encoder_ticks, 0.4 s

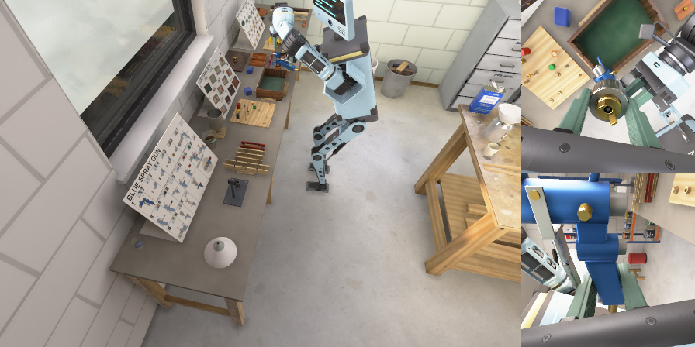R joints 44 40 -27 127 113 -54 -155, 359 -53 1045, -7 99 -8, 25 -6 -97, 28. L joints 146 0 -96 76 123 -92 19, 439 -70 1170, 0 -1 -100, -83 -56 1, 44. Torso joints 438. Base. Camera 255 1608 2079, 10 -60 -79, -98 -18 1
2548,2505,1736,3495,3333,1433,283,28,3707,2048,954,2916,3451,1006,2267,44,438,0,0,2048

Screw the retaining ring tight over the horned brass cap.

2548,2505,1738,3497,3332,1435,280,0,3680,2049,993,2920,3409,980,1933,37,437,0,0,2048
